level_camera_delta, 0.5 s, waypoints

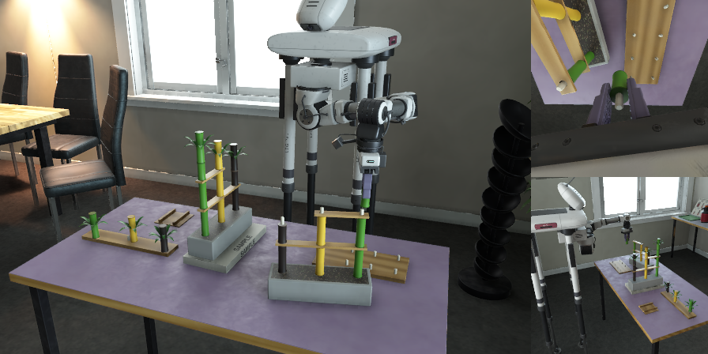R 271 483 1172, 0 100 0, 13 0 99, 22. Base. Camera 761, 0 35 94, 100 1 0

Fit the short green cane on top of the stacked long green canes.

R483433425500500500478
